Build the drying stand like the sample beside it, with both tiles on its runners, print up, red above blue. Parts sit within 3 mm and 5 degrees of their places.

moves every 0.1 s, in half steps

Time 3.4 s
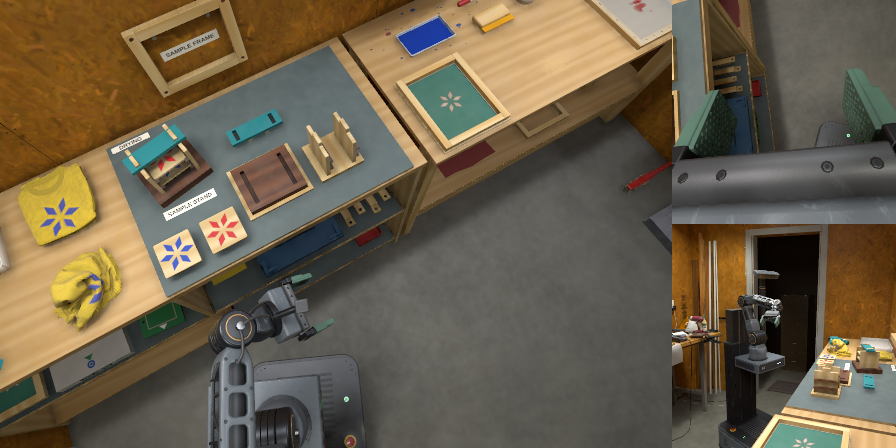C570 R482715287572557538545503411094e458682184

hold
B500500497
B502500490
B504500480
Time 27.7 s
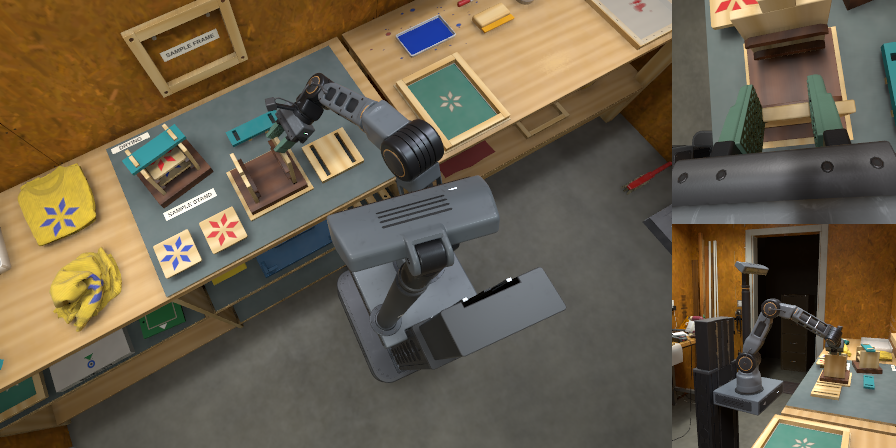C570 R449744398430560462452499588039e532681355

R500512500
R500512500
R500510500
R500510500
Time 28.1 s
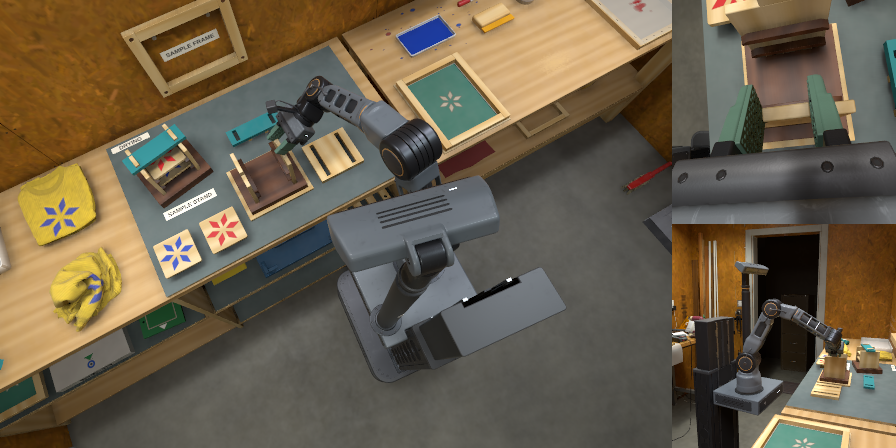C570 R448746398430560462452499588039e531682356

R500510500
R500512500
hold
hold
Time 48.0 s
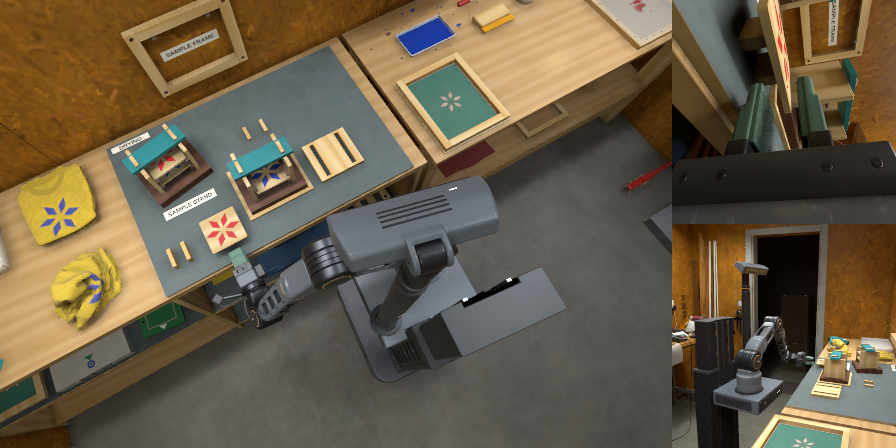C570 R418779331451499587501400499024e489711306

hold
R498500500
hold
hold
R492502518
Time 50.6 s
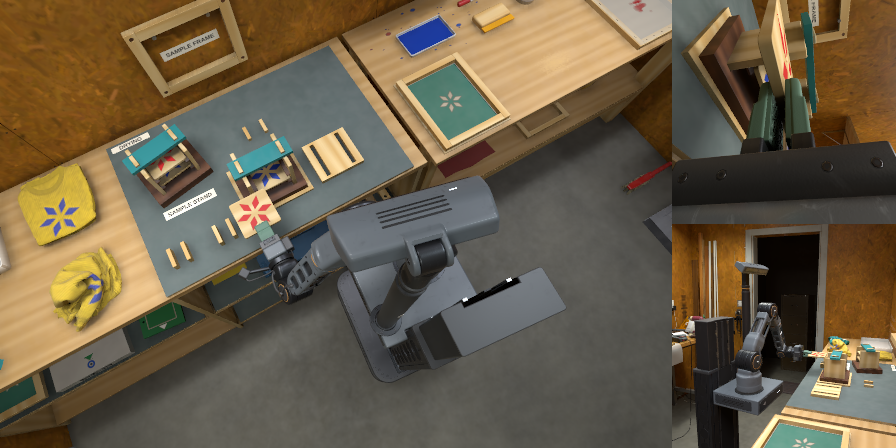C570 R440760345450499587501400499007e507689316

R583500546
R571500541
R554500530
R536500520
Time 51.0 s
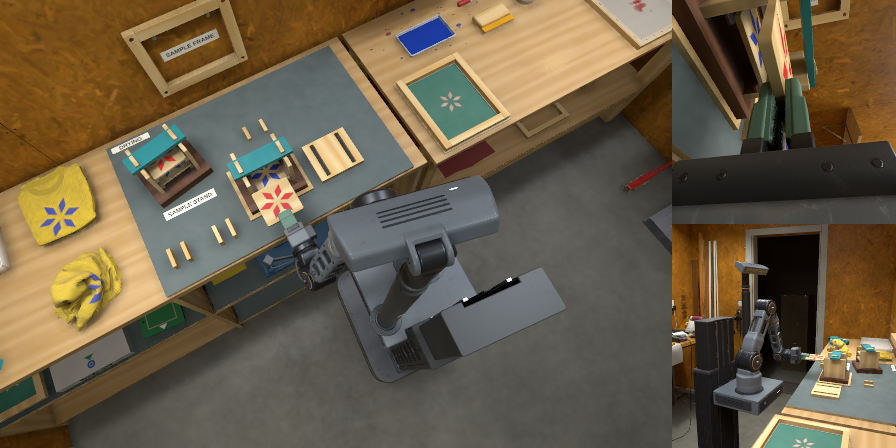C570 R455760353451499587501400499007e514684320

R522500513
R512500507
R507500503
hold
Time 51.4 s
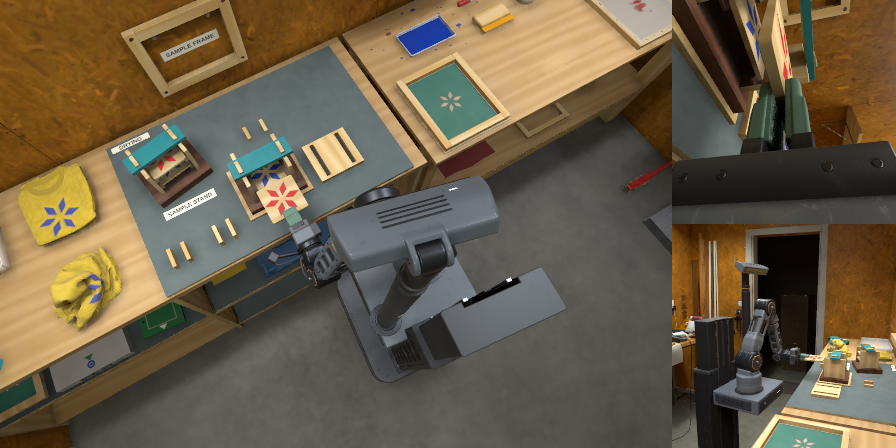C570 R458760355451499587501400499007e516683321

hold
hold
R491502516498500500500
R481502533
R473502550
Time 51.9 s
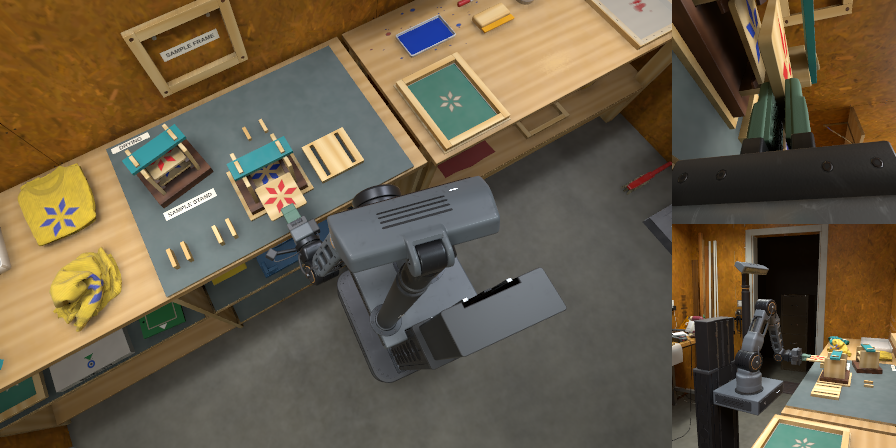C570 R456760359451499587502400500007e515683322

R468502557
R465502562
R466502563
R467502561
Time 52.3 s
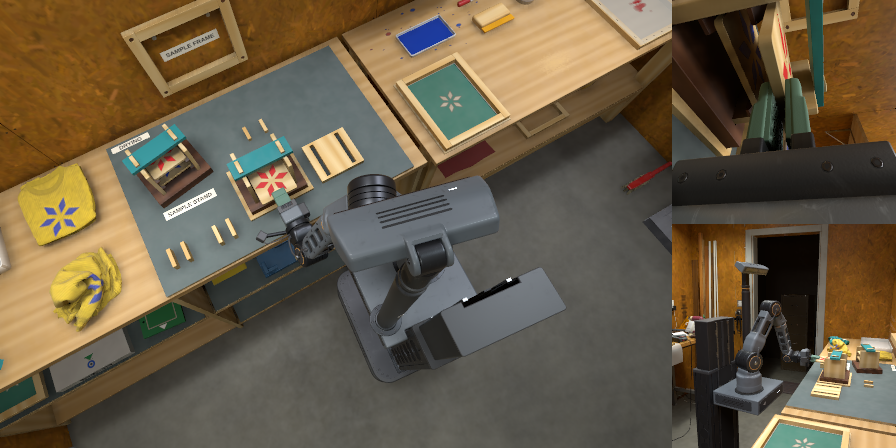C570 R449761372451499587502400500007e511685329

R468502557
R476502545
R485502532
R490502519
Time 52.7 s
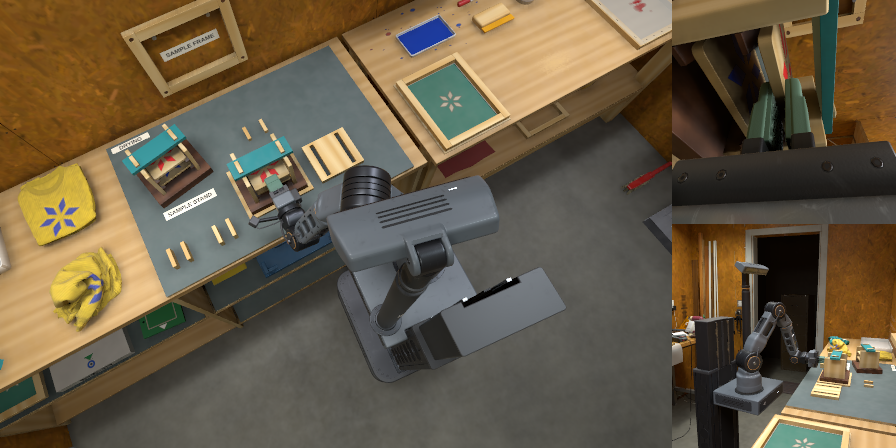C570 R444761381451499587501400500007e508687334

R492504510500500500517
hold
hold
hold
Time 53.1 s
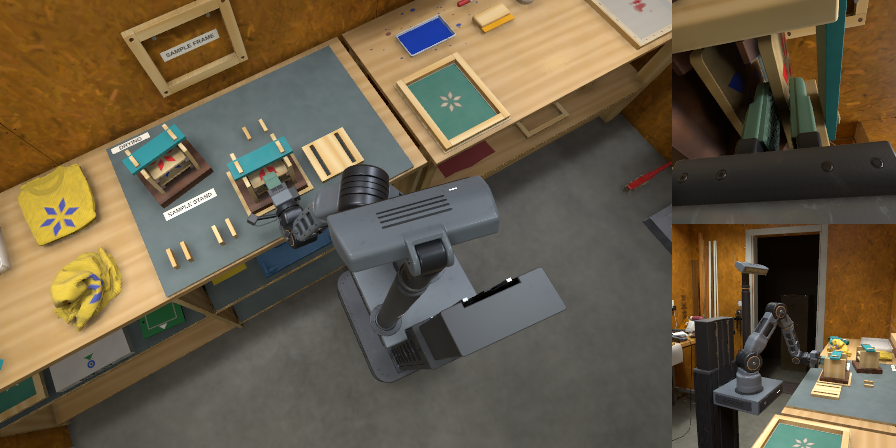C570 R442762383451499587501400500017e507688335

hold
hold
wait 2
R510500483
R522500464500500500526
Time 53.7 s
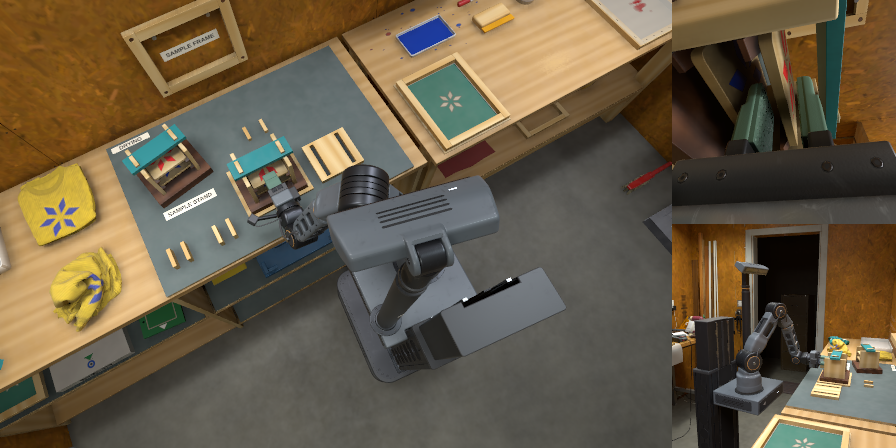C570 R443762382451500587501400500024e508688334

R533500441
R540500427
R543500422
R540498427
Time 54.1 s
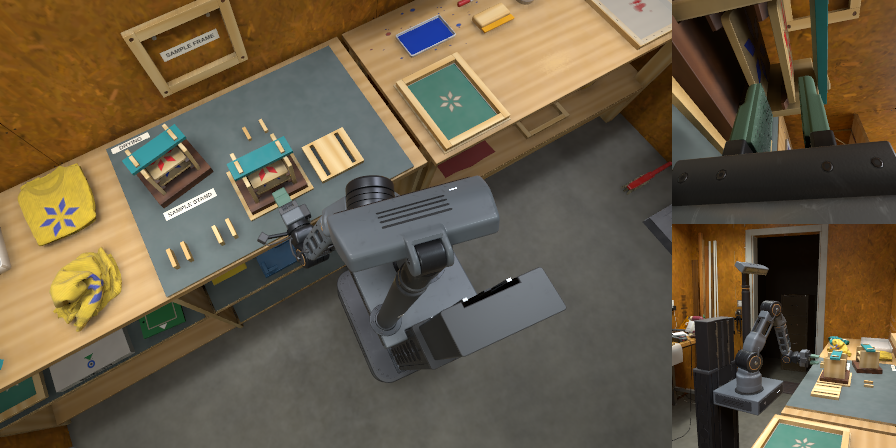C570 R450762369451500587501400500026e511685327

R529500448
R519500465
R511500479
R507500488
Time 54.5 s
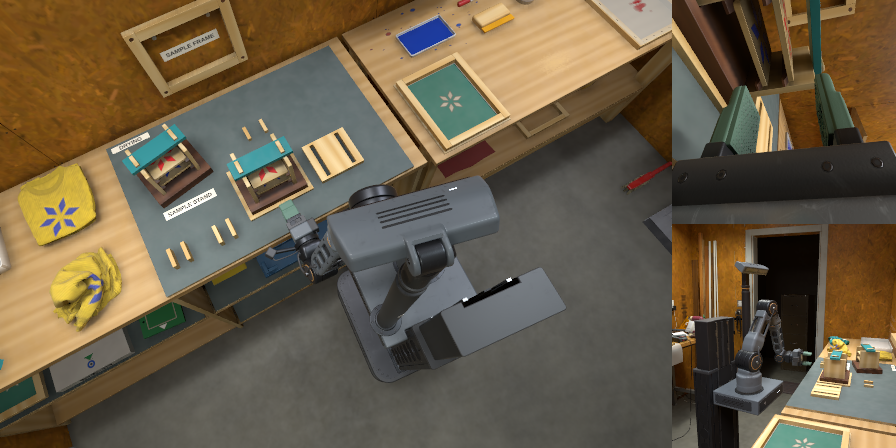C570 R456762358451500587501400500050e513684322

R503500495
hold
hold
hold
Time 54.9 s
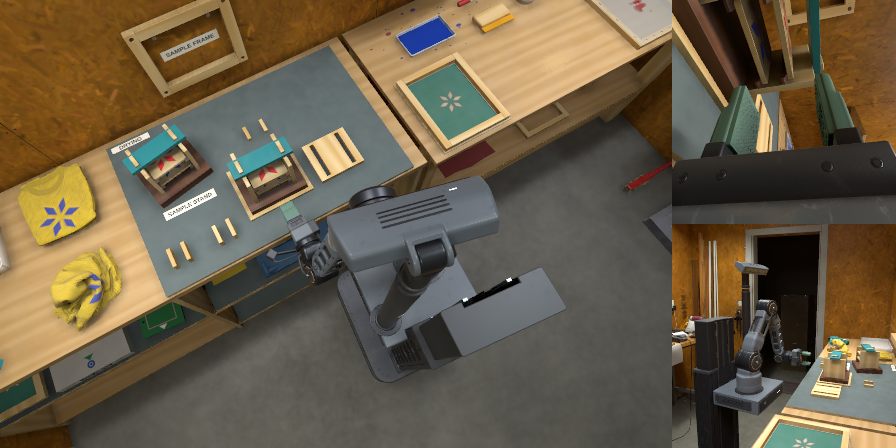C570 R457762358451499587501400500050e513684322

hold
hold
hold
hold
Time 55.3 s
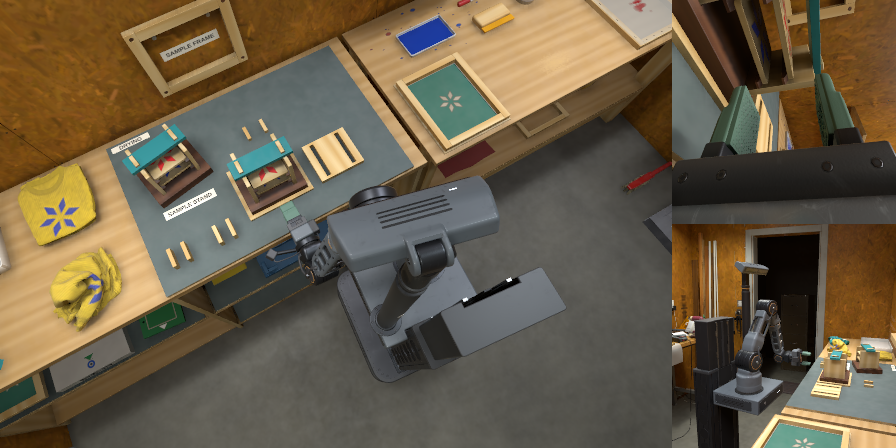C570 R457762358451499587501400500050e513684322

done
